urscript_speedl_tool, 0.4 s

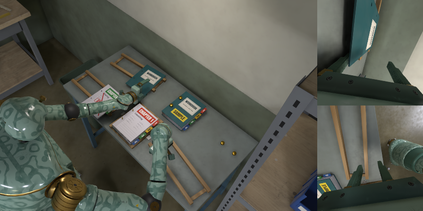R 19 1212 584, 1 100 -1, -71 0 -70, 44. L -67 1290 1076, 61 27 74, 16 -96 21, 104. Base. Camera 1353, 1 81 59, 100 -1 0

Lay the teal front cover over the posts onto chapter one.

speedl(in_tool([-0.001, -0.001, 0.000, 0.00, 0.00, 0.00]), a=5) # right
rq_move(154) # right
speedl(in_tool([0.001, 0.002, 0.000, 0.01, 0.00, 0.00]), a=5) # left
rq_move(107) # left
set_base([0.000, 0.000, 0.000])
